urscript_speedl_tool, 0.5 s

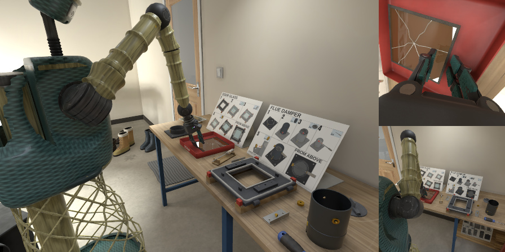R 24 528 1200, 29 95 12, -86 31 -40, 35. Base. Camera 568, -2 33 94, 100 6 0

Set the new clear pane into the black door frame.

speedl(in_tool([-0.112, -0.098, -0.077, 0.09, -0.28, -0.51]), a=5)
rq_move(175)
set_base([0.000, 0.000, 0.000])
